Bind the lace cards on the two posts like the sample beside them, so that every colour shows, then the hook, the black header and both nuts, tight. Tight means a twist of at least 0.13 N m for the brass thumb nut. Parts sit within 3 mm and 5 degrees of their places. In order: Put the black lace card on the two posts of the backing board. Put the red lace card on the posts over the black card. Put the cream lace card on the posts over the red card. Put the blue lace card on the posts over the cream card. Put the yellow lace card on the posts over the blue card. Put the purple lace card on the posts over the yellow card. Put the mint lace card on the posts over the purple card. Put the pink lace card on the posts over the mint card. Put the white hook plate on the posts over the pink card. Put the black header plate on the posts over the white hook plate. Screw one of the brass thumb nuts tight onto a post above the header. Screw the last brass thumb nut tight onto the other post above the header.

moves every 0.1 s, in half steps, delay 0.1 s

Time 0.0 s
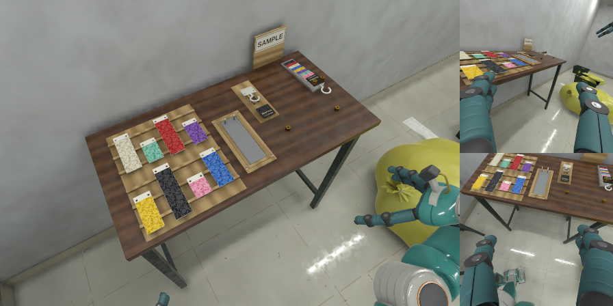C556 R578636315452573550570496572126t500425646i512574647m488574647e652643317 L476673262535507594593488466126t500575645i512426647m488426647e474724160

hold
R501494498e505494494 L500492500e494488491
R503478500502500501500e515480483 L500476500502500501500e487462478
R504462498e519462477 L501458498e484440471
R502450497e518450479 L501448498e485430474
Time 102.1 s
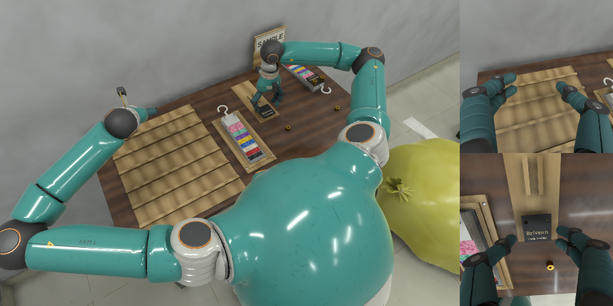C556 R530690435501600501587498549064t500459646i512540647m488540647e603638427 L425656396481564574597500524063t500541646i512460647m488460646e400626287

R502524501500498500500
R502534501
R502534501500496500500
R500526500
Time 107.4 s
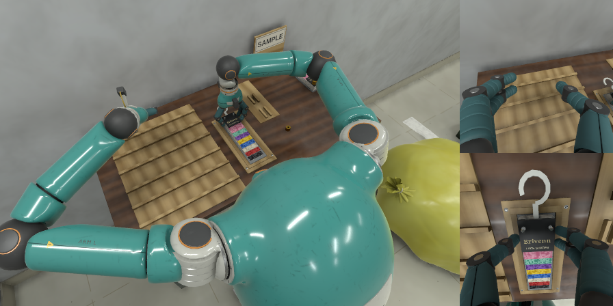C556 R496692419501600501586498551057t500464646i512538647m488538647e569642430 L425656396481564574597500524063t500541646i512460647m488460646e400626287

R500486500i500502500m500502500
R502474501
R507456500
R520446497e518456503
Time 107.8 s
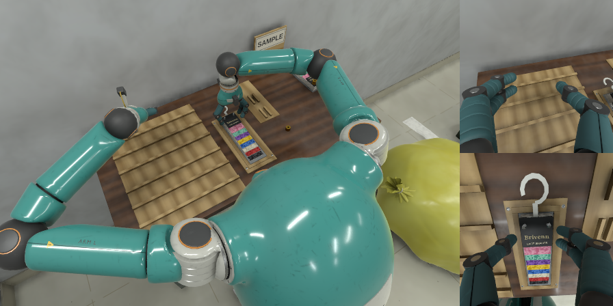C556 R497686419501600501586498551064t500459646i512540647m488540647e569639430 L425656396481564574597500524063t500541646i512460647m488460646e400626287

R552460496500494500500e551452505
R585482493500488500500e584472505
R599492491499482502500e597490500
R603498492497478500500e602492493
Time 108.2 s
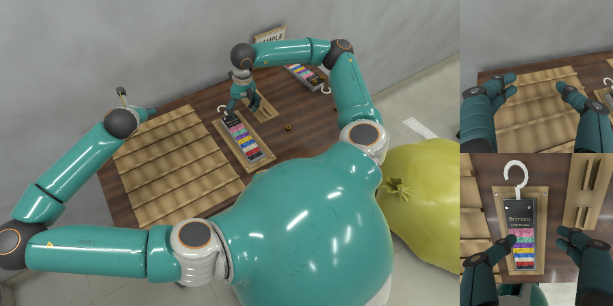C556 R512680418500600501582499558064t500459646i512540647m488540647e585633430 L425656396481564575597500524063t500541646i512460647m488460646e400626287

R602502490498474499500e602488486
R599500491498474499500
R600498492498474499500
R599504491498474499500
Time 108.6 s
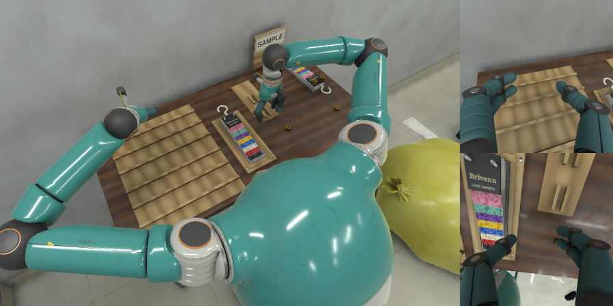C556 R535680415500600501569499572064t500459646i512540647m488540647e608629425 L425656396482564574597500524063t500541646i512460647m488460646e400626287

R582518493497474500500
R561534495497476500500
R534542498500480500500
R510538500500486500500
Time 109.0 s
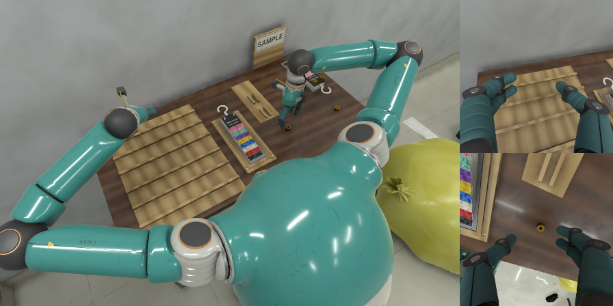C556 R548687414500600500555500584064t500459646i512540647m488540647e623627417 L425656396481564574597500524063t500541646i512460647m488460646e400626287

R500524500
hold
R500500500500500500500
hold
Rt500504500i500496500m500496500
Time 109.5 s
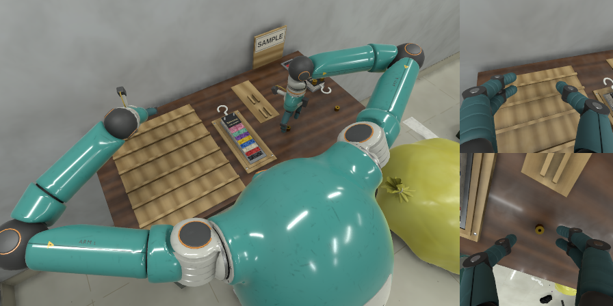C556 R549690414500600500552500585064t500459646i512540647m488540647e623629417 L425656396481564574597500524063t500541646i512460647m488460646e400626287

R499504502t500512500i500488500m500488500
R500510503t500512500i500488500m500488500
R502516501t500512500i500488500m500488500
R503522500t500503499i500498499m500498499
R503526500t500506498i500495499m500495499
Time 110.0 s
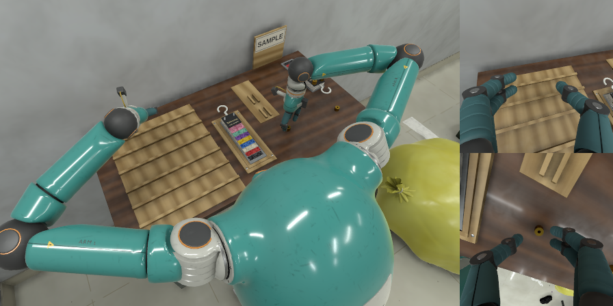C556 R549692414500600500552500585038t500472646i512527647m488527647e623630417 L425656396481564574597500524063t500541646i512460647m488460646e400626287

R502526501t500501500i500499500m500499500
R502522501t500504500i500497500m500497500
R500516500t500506499i500496499m500495499
R500510500t500499500i500500501m500499500
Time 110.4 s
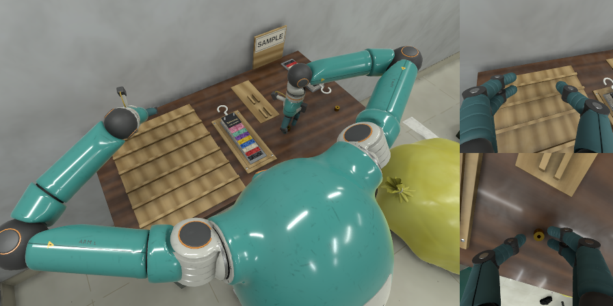C556 R549697414500600500552500585032t500476645i512525646m488525646e623632418 L425656396481564574597500524063t500541646i512460647m488460646e400626287

R500506500t500502500i500498500m500498500
R500504500t500498501i500499501m500500501
Rt500502500i500498500m500499500
Rt500499500i500499500m500500501
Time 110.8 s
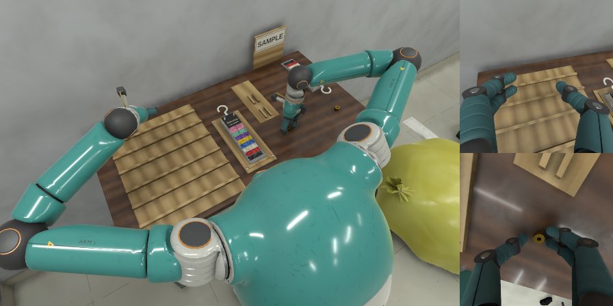C556 R549699414500600500552500585029t500477645i512523647m488523646e623632418 L425656396481564574597500524063t500541646i512460647m488460646e400626287

Rt500499500
Rt500503501i500496500m500496500
Rt500511501i500488500m500488500
Ri500489500
Rt500503499i500497499m500496499
Rt500503500i500497500m500496500
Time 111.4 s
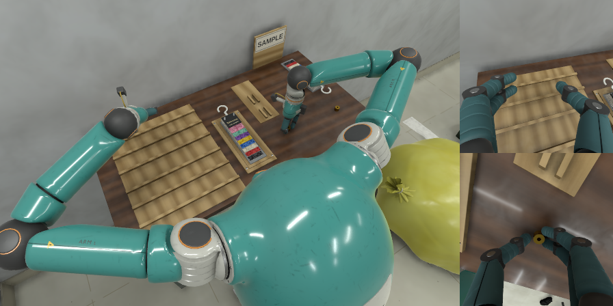C556 R549699414500600500552500585011t500485646i512513647m488514647e623632418 L425656396481564574597500524063t500541646i512460647m488460646e400626287

Rt500504499m500497499
Rt500508498i500495499m500494499
Rt500510496i500493497m500492497
R500498500500496500500
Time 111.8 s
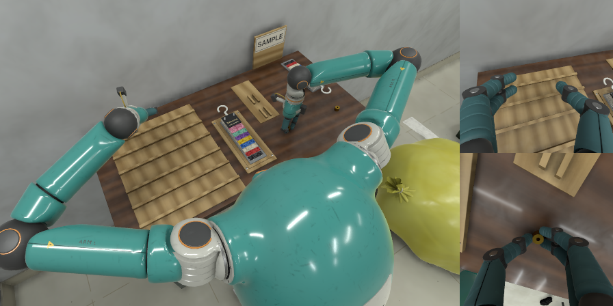C556 R549699414500600500552500585009t500487646i512513647m488513647e623632418 L425656396481564574597500524063t500541646i512460647m488460646e400626287

R500488500500474500500i500493498m500492497
R500476500500450500500t500507497i500495498
R500458500500440500500t500506498i500496499m500493498
R496442502500440500500
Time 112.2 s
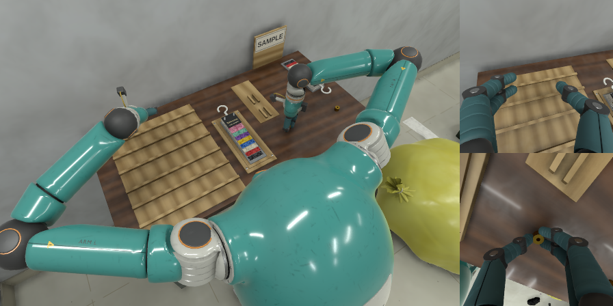C556 R549695414500600500530500595008t500487645i512512646m488513647e624630417 L425656396481564574597500524063t500541646i512460647m488460646e400626287

R475432504500440500500
R450434508498438499500m500494497
R423460510498438499500m500494498
R405486514500438500500t500506498i500496499m500495498
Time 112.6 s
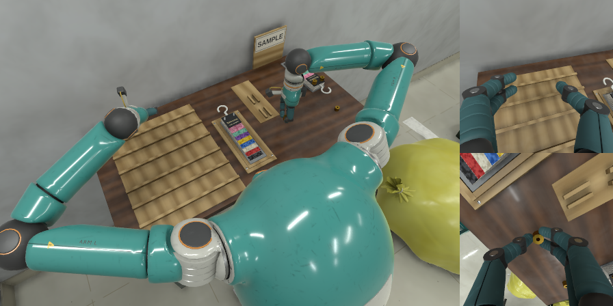C556 R542681416500600500484500599008t500487646i512512647m488512647e613631423 L425656396481564574597500525063t500541646i512460647m488460646e400626287

R398500514500440500500e393526538
R398500514500440500500
R398500514502440501500
R398502514502440501500
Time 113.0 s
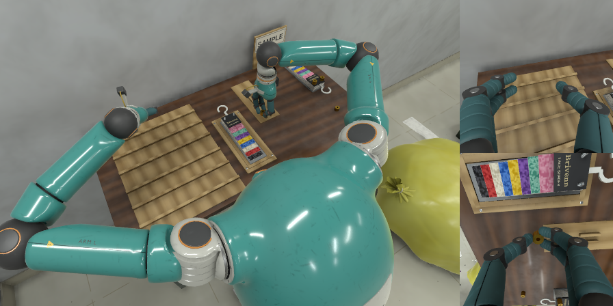C556 R519681419500600500442501581008t500487646i512512647m488512647e589636430 L425656396481564574597500525063t500541646i512460647m488460646e400626287

R398500514500438500500
R401500514499438502500e409484495
R414502512500440503500e424478491
R434504509502440501500t500505498e440490491
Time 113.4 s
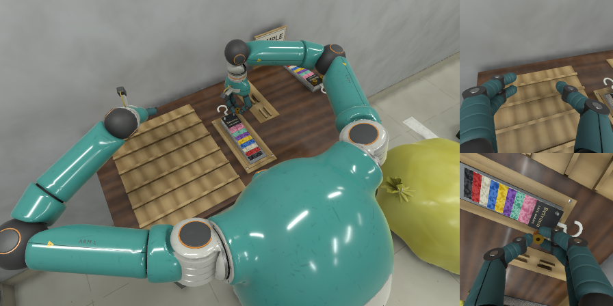C556 R498681423500600499412501547008t500487646i512512647m488512647e569635430 L425656396481564574597500525063t500541646i512460647m488460646e400626287

R464512506500438500500i500497499
R485512504500442503500
R496510502500464503500
hold
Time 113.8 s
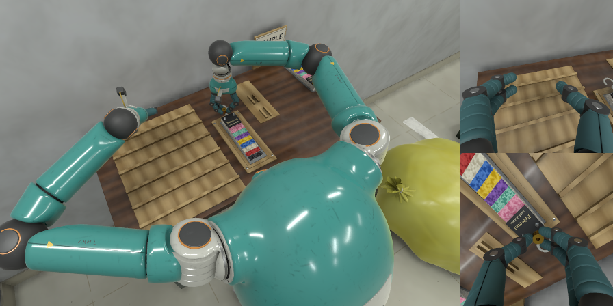C556 R490683424500600500400500506008t500487646i512512647m488512647e564636429 L425656396481564574597500524063t500541646i512460647m488460646e400626287

hold
hold
R502502494
R501506488
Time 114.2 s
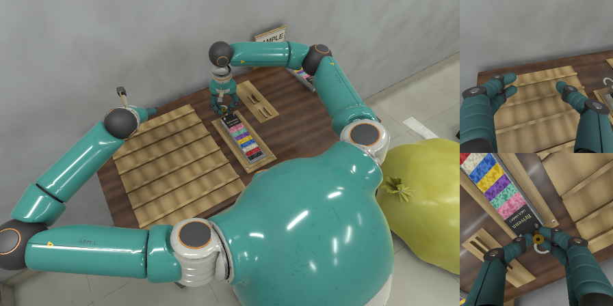C556 R490684423500600500400500504008t500487646i512512647m488512647e564636429 L425656396481564574597500524063t500541646i512460647m488460646e400626287

R501508488
R502508491
R502508494
R500510497
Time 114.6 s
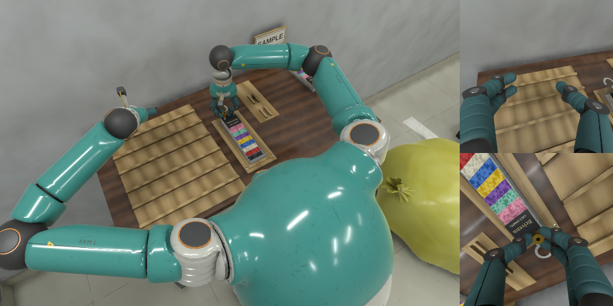C556 R491685421500600500400500504008t500487646i512512647m488512647e564637429 L425656396481564574597500524063t500541646i512460647m488460646e400626287

R500512500
R500514500
hold
R500504500
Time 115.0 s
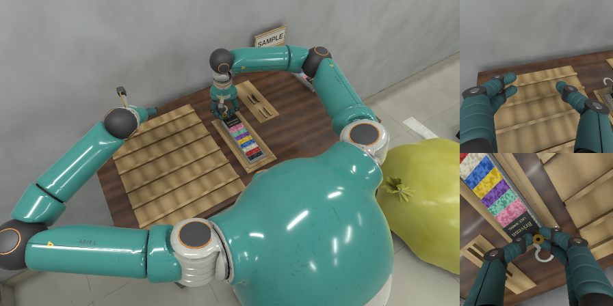C556 R491688421500600500400500505008t500487646i512512647m488512647e564639429 L425656396481564574597500524063t500541646i512460647m488460646e400626287

hold
R500500500
R500498500500502500500t500507497i500496498m500494497
R500498500500520500500t500510496i500493497m500492497
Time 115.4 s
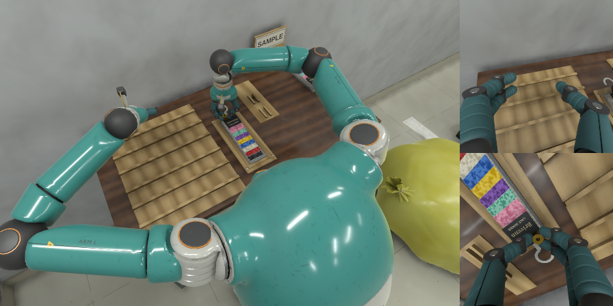C556 R491688421500600500400500505008t500487646i512512647m488512647e564639429 L425656396481564574597500524063t500541646i512460647m488460646e400626287

R500500500500542500500
R498500499500574500500t500510496m500491497
R500500497500600500500t500507497i500496498m500493497
R500500497500614500500i500496499
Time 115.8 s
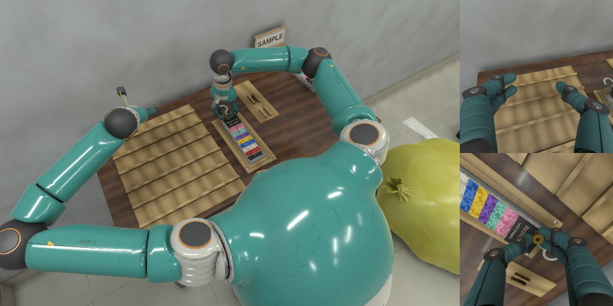C556 R491688421500600500416500554007t500487646i512511646m488512647e564639429 L425656396481564574597500524063t500541646i512460647m488460646e400626287

R500500497501616498500
R498500499501616498500t500508497
R498500499502616501500t500509496i500494498m500492497
R498500499502616501500t500510496m500491497
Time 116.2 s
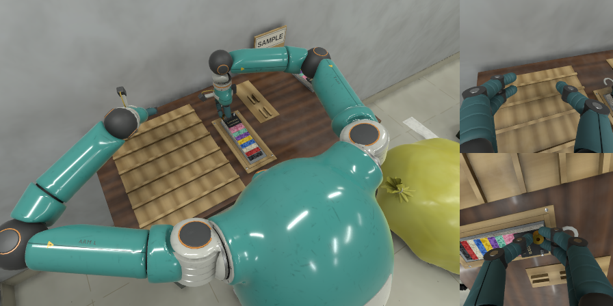C556 R490688421500600500487500599007t500487646i512511647m488513647e564639429 L425656396481564574597500524063t500541646i512460647m488460646e400626287

R498500499500616500500
R498500499500618500500
R499500502500618500500i500493497
R499500502500616500500
